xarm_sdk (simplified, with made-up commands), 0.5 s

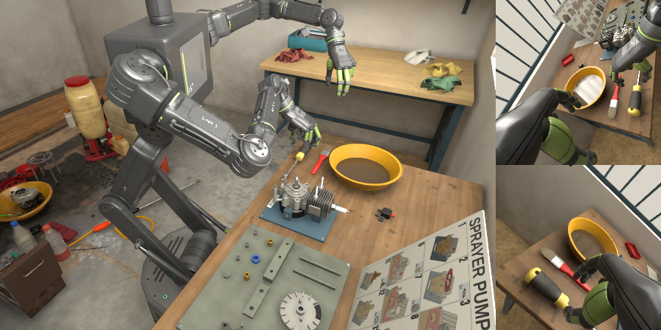R 410 115 893, 2 3 -100, 99 -10 2, 47, tips 15 16 124, 23 77 125, 6 79 125, -10 40 66, -21 39 59. L 493 278 1029, 0 -1 -100, -49 87 -1, 77, tips 15 -1 124, 24 -92 125, 6 -93 125, -10 -41 66, -21 -39 60. Base. Camera 458 -805 1476, -20 78 -60, 97 24 -2
right.set_servo_cartesian([410.1, 115.1, 893.0, 178.9, -2.1, 84.2])
right.set_gripper_position(419)
right.move_thumb(14.9, 15.6, 124.4)
right.move_index(23.4, 77.3, 125.4)
right.move_middle(6.0, 78.5, 125.2)
right.move_ring(-9.8, 40.2, 66.0)
right.move_little(-21.1, 38.8, 59.3)
left.set_servo_cartesian([492.6, 278.0, 1028.8, -179.3, -0.1, -150.6])
left.set_gripper_position(678)
left.move_thumb(14.7, -0.8, 124.5)
left.move_index(23.9, -92.2, 125.2)
left.move_middle(6.2, -92.6, 125.2)
left.move_ring(-9.6, -40.7, 65.6)
left.move_little(-21.1, -38.8, 59.7)
base.move(0.0, 0.0, 0.0)

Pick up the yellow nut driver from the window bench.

right.set_servo_cartesian([407.9, 118.4, 867.0, 179.3, -2.1, 73.4])
right.set_gripper_position(349)
right.move_thumb(14.9, 19.0, 124.4)
right.move_index(23.4, 74.1, 125.4)
right.move_middle(5.9, 74.5, 125.2)
right.move_ring(-9.8, 40.2, 65.3)
right.move_little(-21.1, 39.0, 58.9)
left.set_servo_cartesian([492.7, 277.9, 1028.7, -179.4, -0.1, -150.6])
left.set_gripper_position(677)
left.move_thumb(15.1, -0.5, 124.5)
left.move_index(23.7, -92.9, 125.9)
left.move_middle(5.9, -92.9, 125.7)
left.move_ring(-9.6, -40.7, 65.3)
left.move_little(-21.3, -39.2, 59.3)
base.move(0.0, -0.2, 0.0)
